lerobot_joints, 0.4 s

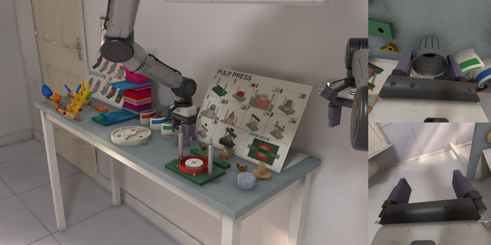R joints -38 2 0 142 0 -105 34, 157 -248 248, -1 -4 -100, 54 84 -4, 94. L joints 30 34 -67 66 50 -59 5, 454 299 54, 0 0 -100, 46 89 0, 67. Torso joints 729. Base. Camera -732 -133 549, 88 32 -34, 34 -94 0
{"right_j1.pos": -37.7, "right_j2.pos": 2.5, "right_j3.pos": 0.1, "right_j4.pos": 141.8, "right_j5.pos": -0.2, "right_j6.pos": -104.7, "right_j7.pos": 34.0, "right_grip.pos": 100, "left_j1.pos": 30.5, "left_j2.pos": 34.4, "left_j3.pos": -66.9, "left_j4.pos": 65.6, "left_j5.pos": 50.3, "left_j6.pos": -58.6, "left_j7.pos": 5.2, "left_grip.pos": 72, "t1.pos": 729.2, "forward.pos": 0.0, "left.pos": 0.0, "turn_left.pos": 0.0}

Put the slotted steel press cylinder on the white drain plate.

{"right_j1.pos": -37.6, "right_j2.pos": 2.4, "right_j3.pos": 0.1, "right_j4.pos": 141.7, "right_j5.pos": -0.3, "right_j6.pos": -104.7, "right_j7.pos": 34.0, "right_grip.pos": 100, "left_j1.pos": 31.0, "left_j2.pos": 37.9, "left_j3.pos": -66.2, "left_j4.pos": 73.3, "left_j5.pos": 50.2, "left_j6.pos": -62.8, "left_j7.pos": 8.1, "left_grip.pos": 62, "t1.pos": 729.3, "forward.pos": 0.0, "left.pos": 0.0, "turn_left.pos": 0.0}
